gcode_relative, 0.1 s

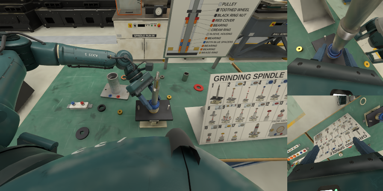R 386 -306 391, 0 0 -100, 0 100 0, 110. L 386 52 124, -30 -68 -67, -92 40 0, 55. Base. Head 15 50. Camera 104 20 503, 62 17 -77, 26 -97 0

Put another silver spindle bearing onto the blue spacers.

T2 G91 G1 X8.8 Y12.9 Z9.9 A0.0 B-0.1 C0.5 S60.7
